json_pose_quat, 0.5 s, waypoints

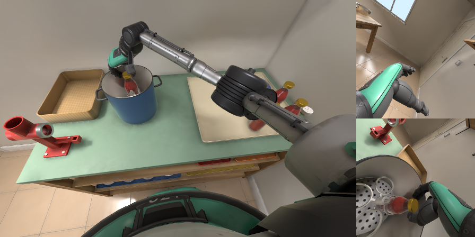R 623 119 175, 37 -8 -93, 19 98 -1, 43, tips 15 18 124, 23 75 126, 6 76 126, -10 41 65, -22 39 59. L 276 613 256, 83 46 -33, 48 -87 -1, 96, tips 15 12 123, 21 -106 124, 4 -106 125, -13 -107 122, -28 -104 102. Base. Camera 104 -13 542, 56 -11 -82, -18 -98 1
{"right": {"position": [0.623, 0.119, 0.175], "rotation": [0.191, 0.093, 0.977, -0.023], "gripper": 0.043, "thumb": [0.015, 0.018, 0.124], "index": [0.023, 0.075, 0.126], "middle": [0.006, 0.076, 0.126], "ring": [-0.010, 0.041, 0.065], "little": [-0.022, 0.039, 0.059]}, "left": {"position": [0.276, 0.613, 0.256], "rotation": [0.149, -0.789, -0.201, -0.561], "gripper": 0.096, "thumb": [0.015, 0.012, 0.123], "index": [0.021, -0.106, 0.124], "middle": [0.004, -0.106, 0.125], "ring": [-0.013, -0.107, 0.122], "little": [-0.028, -0.104, 0.102]}, "base": [0.000, 0.000, 0.000]}

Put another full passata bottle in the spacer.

{"right": {"position": [0.623, 0.118, 0.195], "gripper": 0.060, "thumb": [0.015, 0.009, 0.124], "index": [0.023, 0.084, 0.126], "middle": [0.006, 0.085, 0.126], "ring": [-0.010, 0.041, 0.066], "little": [-0.021, 0.039, 0.059]}, "left": {"position": [0.277, 0.613, 0.255], "rotation": [0.147, -0.790, -0.198, -0.562]}}
